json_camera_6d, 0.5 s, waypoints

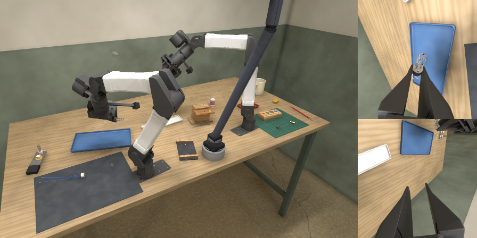R -69 -181 1101, -74 66 10, -49 -43 -76, 28. L -268 0 997, -15 41 90, -7 90 -42, 16. Camera 660, 2 -86 -51
{"right": {"position": [-0.069, -0.181, 1.101], "rotation": [0.464, 0.614, -0.639, -0.485, -0.427, -0.763], "gripper": 0.028}, "left": {"position": [-0.268, 0.000, 0.997], "rotation": [0.986, 0.131, 0.108, -0.074, 0.905, -0.419], "gripper": 0.016}}

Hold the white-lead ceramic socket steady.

{"right": {"position": [-0.112, -0.120, 1.034], "rotation": [0.573, 0.517, -0.636, -0.497, -0.398, -0.771], "gripper": 0.028}, "left": {"position": [-0.195, -0.051, 1.035], "rotation": [0.992, -0.069, -0.109, 0.029, 0.941, -0.339], "gripper": 0.011}}
